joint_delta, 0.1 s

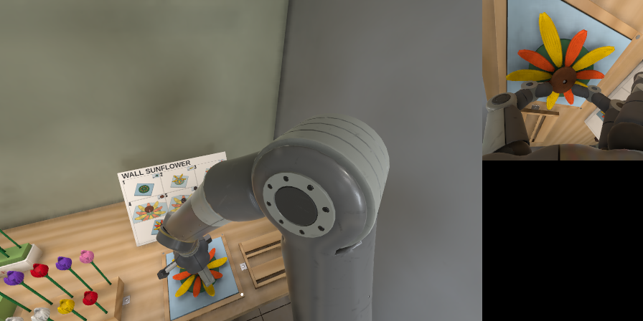R joints -20 12 25 134 -36 38 26, 376 242 57, 18 -5 -98, 85 52 13, 32, tips 0 -30 158, 30 125 157, 0 26 160, -30 124 157. Torso joints 687. Base. Camera 24 144 751, 80 -10 -60, -13 -99 0

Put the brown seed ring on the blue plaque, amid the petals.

R498506498496496494506518t500494508i500499500m500514508r500500500 B500500500
